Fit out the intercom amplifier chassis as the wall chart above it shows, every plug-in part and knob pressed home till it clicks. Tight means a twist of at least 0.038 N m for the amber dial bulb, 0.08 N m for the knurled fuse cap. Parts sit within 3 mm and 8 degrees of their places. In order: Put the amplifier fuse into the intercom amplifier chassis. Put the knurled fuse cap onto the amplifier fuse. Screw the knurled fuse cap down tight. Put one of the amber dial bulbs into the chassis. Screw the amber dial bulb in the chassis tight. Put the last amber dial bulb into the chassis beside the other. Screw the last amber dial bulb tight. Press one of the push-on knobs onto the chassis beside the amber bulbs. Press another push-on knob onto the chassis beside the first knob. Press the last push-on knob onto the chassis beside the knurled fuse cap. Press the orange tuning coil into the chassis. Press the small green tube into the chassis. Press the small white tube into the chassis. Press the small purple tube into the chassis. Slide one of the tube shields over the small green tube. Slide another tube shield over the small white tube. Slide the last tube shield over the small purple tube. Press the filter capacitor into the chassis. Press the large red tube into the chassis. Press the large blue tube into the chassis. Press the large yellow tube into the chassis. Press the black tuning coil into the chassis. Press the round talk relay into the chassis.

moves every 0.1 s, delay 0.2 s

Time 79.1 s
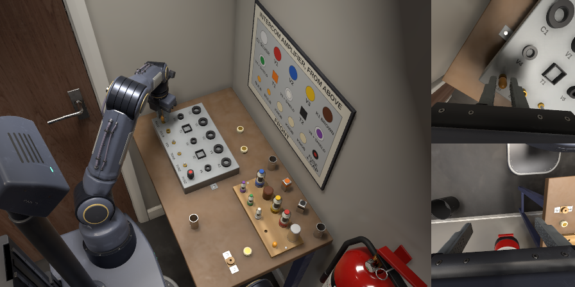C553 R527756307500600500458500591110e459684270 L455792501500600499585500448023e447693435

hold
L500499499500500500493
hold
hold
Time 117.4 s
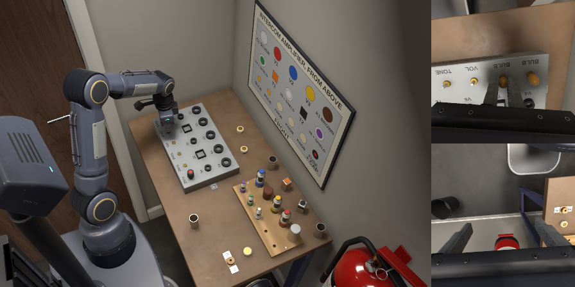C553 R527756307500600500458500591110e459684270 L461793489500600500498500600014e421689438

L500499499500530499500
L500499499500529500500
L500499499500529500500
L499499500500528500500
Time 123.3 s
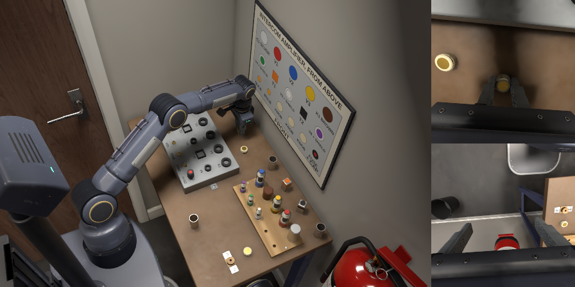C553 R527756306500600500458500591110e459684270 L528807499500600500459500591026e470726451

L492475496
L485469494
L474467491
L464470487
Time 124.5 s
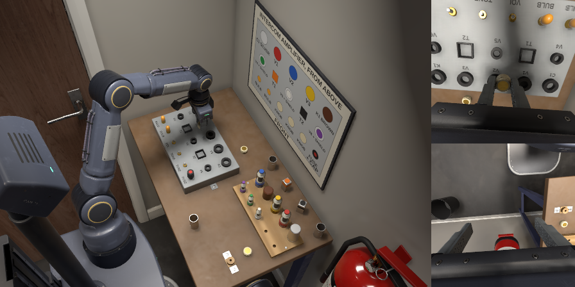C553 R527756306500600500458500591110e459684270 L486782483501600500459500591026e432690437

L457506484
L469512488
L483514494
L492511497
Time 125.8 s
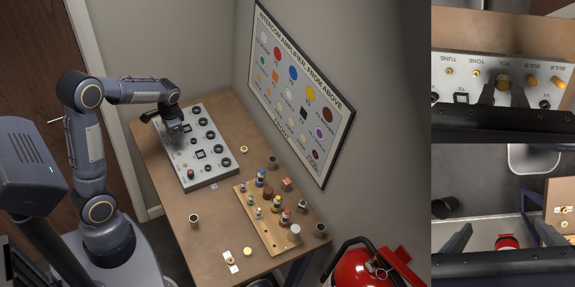C553 R527756306500600500458500591110e459684270 L466790476500600500459500591026e420686432

L499505499
L499504499
L499504500
L499505500
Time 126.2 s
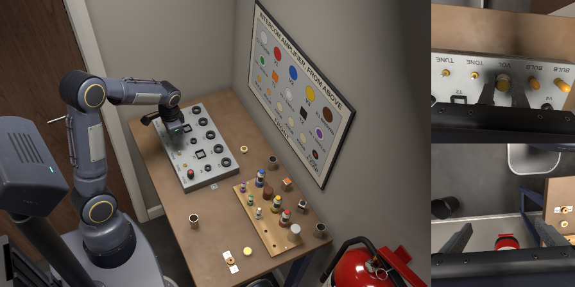C553 R527756306500600500458500591110e459684270 L466793476500600500459500591026e421686433

L499505499
L499504499
L499504500
L499506500
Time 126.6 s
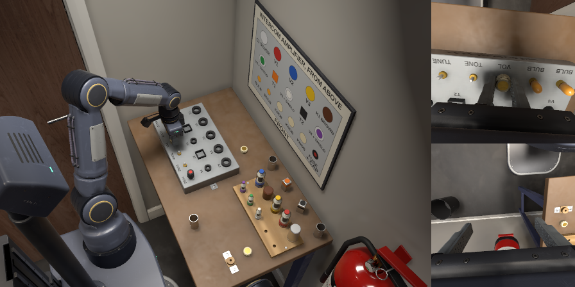C553 R527756306500600500458500591110e459684270 L466794476500600500459500591026e422686434

L499507500
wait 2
L499503500
L499500500
L499499500
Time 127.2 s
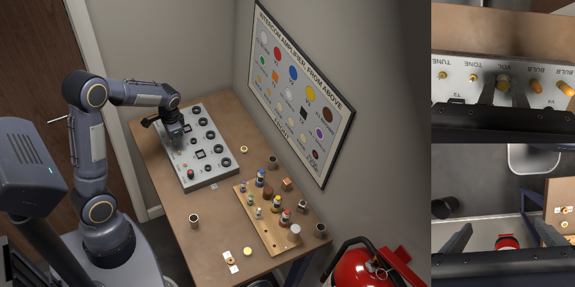C553 R527756306500600500458500591110e459684270 L466795476500600500458500591026e422687434

hold
hold
L500499500500500500513
hold
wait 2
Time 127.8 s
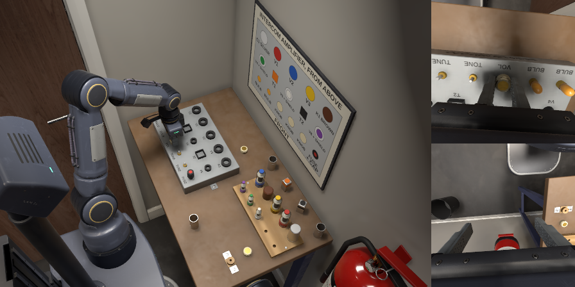C553 R527756306500600500458500591110e459684270 L466795476500600500458500591026e422687434

hold
hold
L499496499
L499491499
L502484499
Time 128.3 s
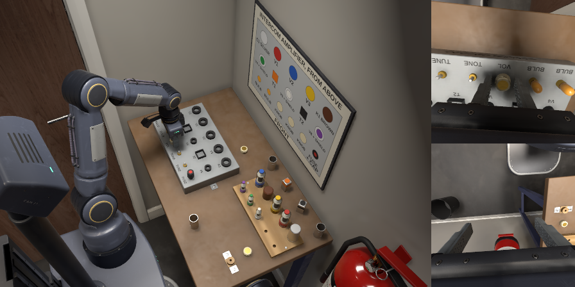C553 R527756307500600500458500591110e459684270 L467795476500600500458500591039e422686434

L506480499
L518482499500500500507
L533488499
L546495499
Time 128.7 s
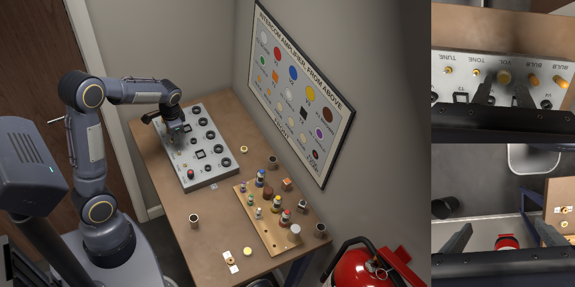C553 R527756306500600500458500591110e459684270 L469788476500600500458500591039e421686432

L553501499
L556504498
L556506498
L556507498
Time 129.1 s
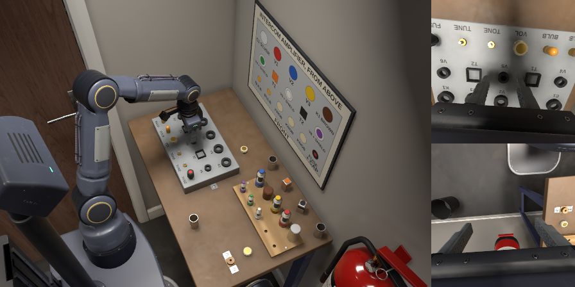C553 R527756306500600500458500591110e459684270 L488787476500600500458500591046e435690437

L556508498
L552510499
L552513499
L545515499
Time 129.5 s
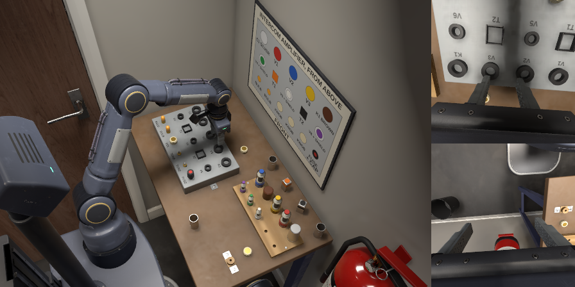C553 R527756306500600500458500591110e459684270 L512790475499600500458500591046e453699439

L536518499
L521516500
L509513500
L502508500
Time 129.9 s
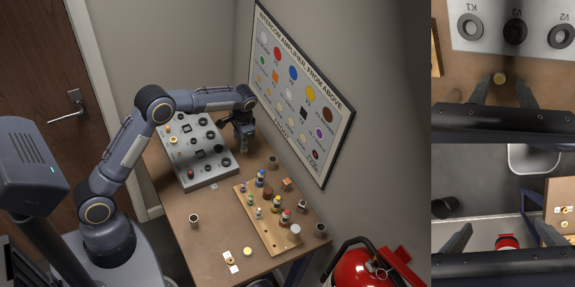C553 R527756306500600500458500591110e459684270 L530797474499600500458500591046e466710440

hold
hold
hold
hold
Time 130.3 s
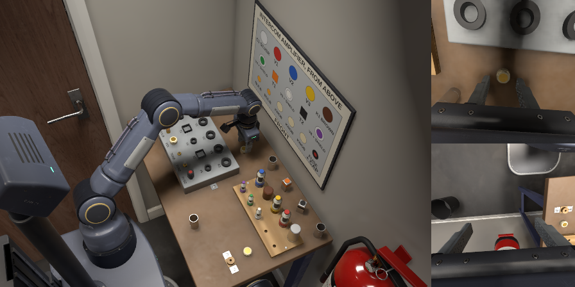C553 R527756306500600500458500591110e459684270 L531800475500600500458500591046e467711441

hold
L499500500
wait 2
L498499500
hold
L499499500
L500501500
L499505500
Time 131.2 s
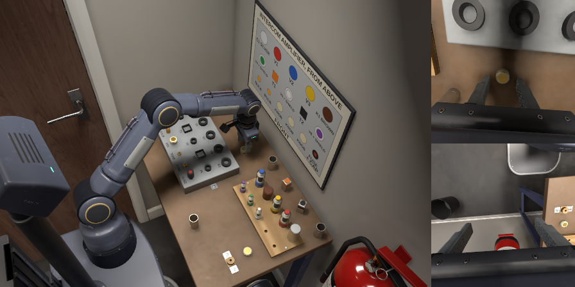C553 R527756306500600500458500591110e459684270 L531800475500600500458500591046e467711441

L499510499
L499514499
L499514500
L499511500
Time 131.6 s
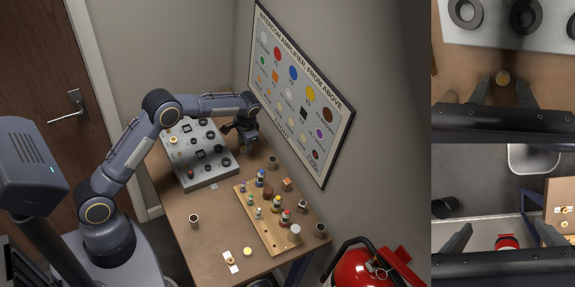C553 R527756306500600500458500591110e459684270 L531804475500600500458500591046e468713441

L499506500
hold
hold
L499499499500501500460
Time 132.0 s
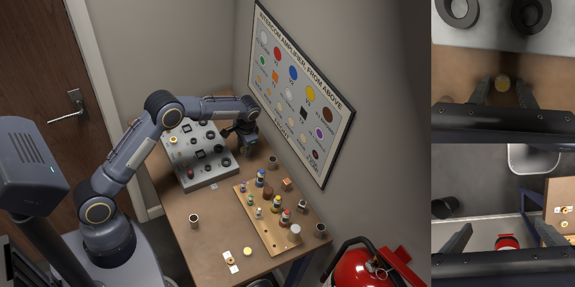C553 R527756306500600500458500591110e459684270 L531807475500600500458500591046e469714442

L499499499500501500460
L499499499500500500460
hold
L499499500500500500460
L499500500500500500473
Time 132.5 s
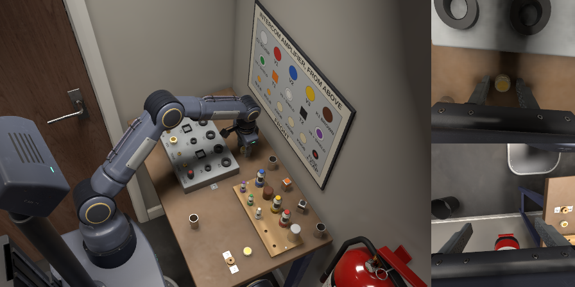C553 R527756306500600500458500591110e459684270 L531807475500600500459500591035e469714442

L499499500
L499494499
L498486499
L495476499
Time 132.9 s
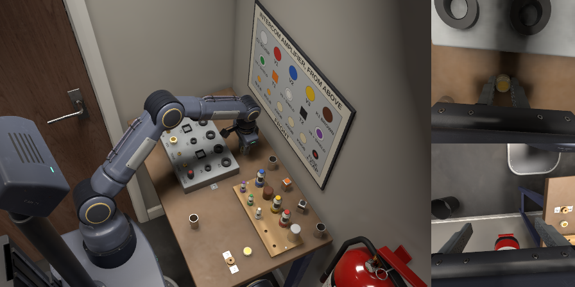C553 R527756306500600500458500591110e459684270 L531807475500600500459500591026e468714442

L490469498
L481466497
L473469495
L464473493
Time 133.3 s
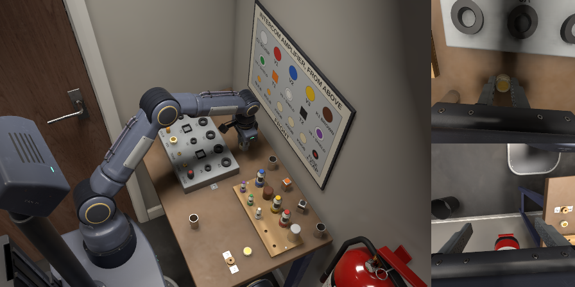C553 R527756306500600500458500591110e459684270 L528797474500600500459500591026e463706440

L457478491
L451484490
L446488489
L443491489
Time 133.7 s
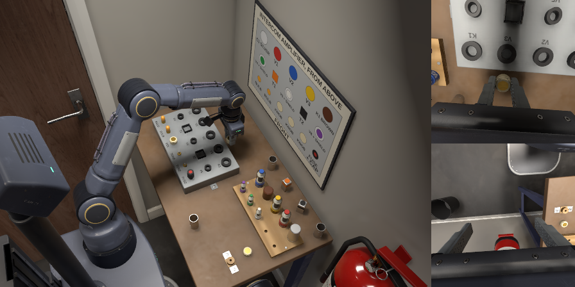C553 R527756306500600500458500591110e459684270 L513787471500600500459500591026e447694437

L444494490
L445497489
L449500490
L457504491
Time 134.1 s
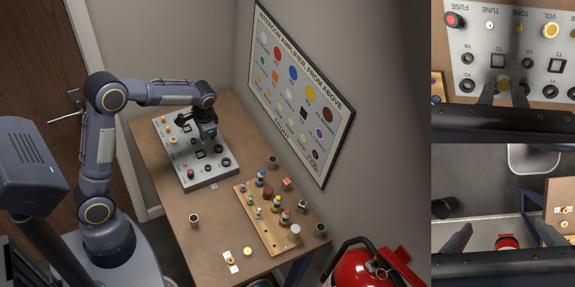C553 R527756306500600500458500591110e459684270 L489784467500600500459500591026e428686432

L466507493
L480509496
L490509498
L497506499
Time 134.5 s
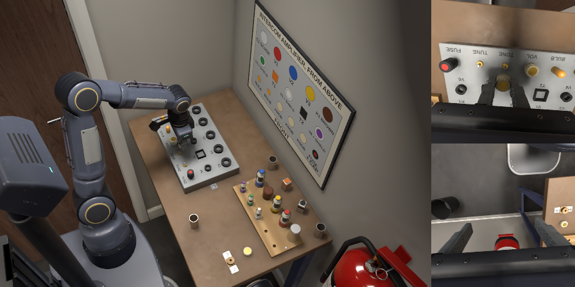C553 R527756306500600500458500591110e459684270 L473786464500600500459500591026e418684429

L499502500
hold
hold
L500502499
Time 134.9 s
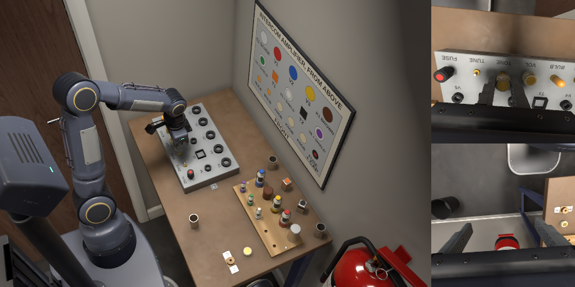C553 R527756306500600500458500591110e459684270 L472788464500600500459500591026e418684429

L500506499
L499508499
L499507500
L499506500
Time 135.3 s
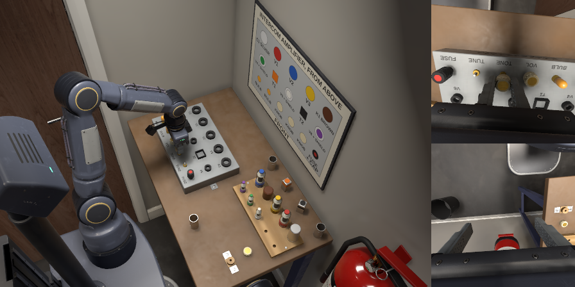C553 R527756306500600500458500591110e459684270 L472790463500600500459500591026e420684430

L499505499
L499504499
L499505500
L500505500
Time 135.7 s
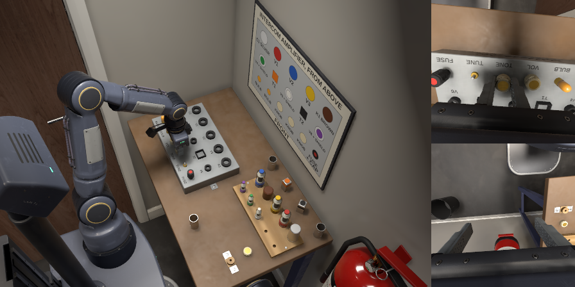C553 R527756306500600500458500591110e459684270 L472793463500600500459500591026e421685430

L500504499
L499504500
L499504500
L499505500
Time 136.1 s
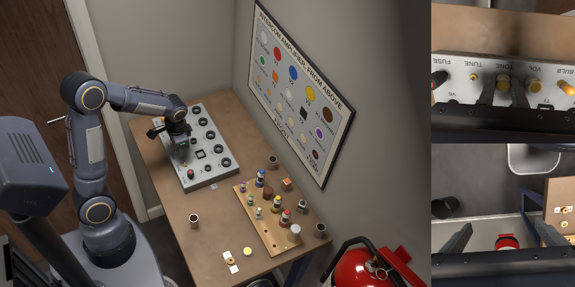C553 R527756306500600500458500591110e459684270 L472794463500600500459500591026e422685431

L499507500
hold
hold
L500503500
L500500500
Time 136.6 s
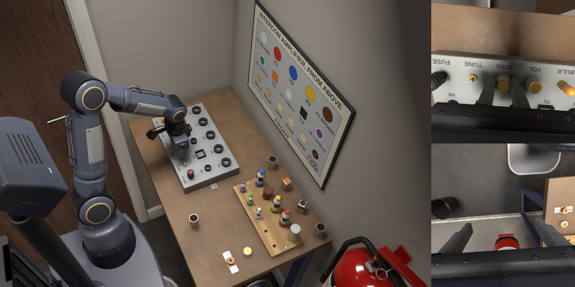C553 R527756306500600500458500591110e459684270 L472795463500600500459500591026e422685431

L500499500
hold
hold
L500499500500500499513
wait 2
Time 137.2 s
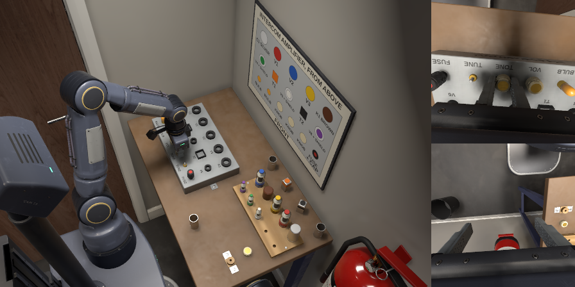C553 R527756306500600500458500591110e459684270 L472795463500600500459500591026e422685431

hold
hold
hold
L499496499
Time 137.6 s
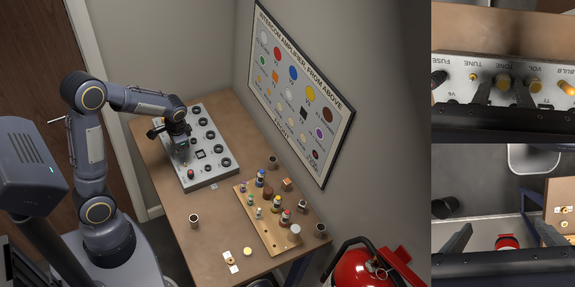C553 R527756306500600500458500591110e459684270 L472795463500600500459500591039e422685431

L499491499
L500484498
L502477495
L507475488500500500507
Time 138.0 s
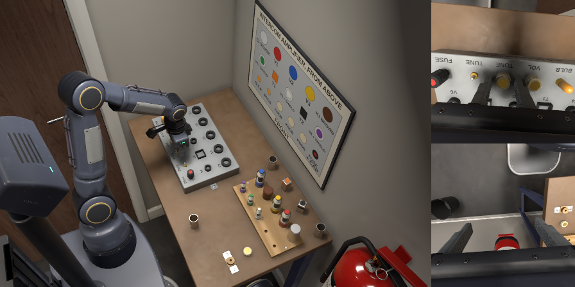C553 R527756306500600500458500591110e459684270 L472791463500600500459500591039e420684430

L513479478
L520486467
L526492459
L529497454
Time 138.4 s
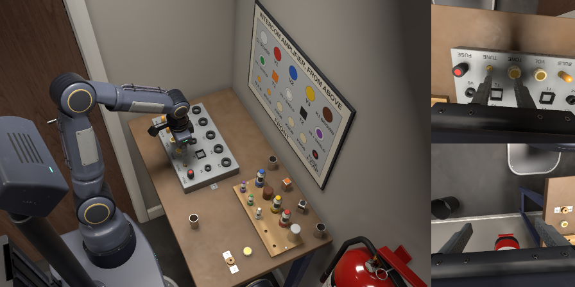C553 R527756306500600500458500591110e459684270 L478783455500600500459500591046e417683427

L530500453
L530502453
L531503452
L530503454
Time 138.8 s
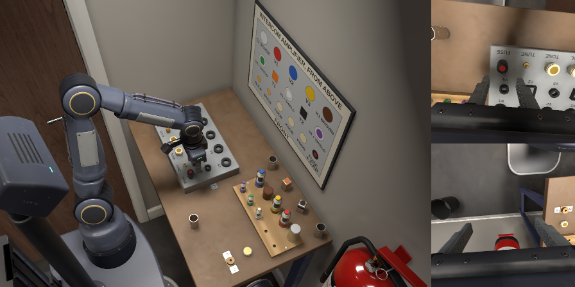C553 R527756306500600500458500591110e459684270 L490782436500600500459500591046e424683426

L530504454
L530504453
L529504454
L529504453
